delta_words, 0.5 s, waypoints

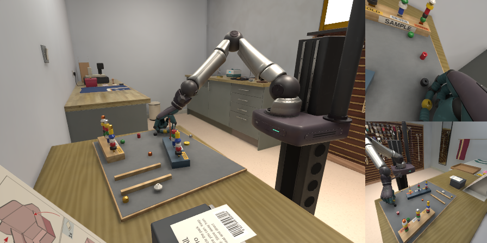R -89 324 854, -1 99 -10, -100 0 6, 6, tips 18 31 106, 18 60 108, 7 44 70, -10 41 62, -21 40 56. Base. Camera 334, -1 30 96, 100 2 0

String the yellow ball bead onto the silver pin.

R right 12 up 79 near 50 ccw 3 close 6t500503498i501495498m500500495r500500497l500501497 B500500500
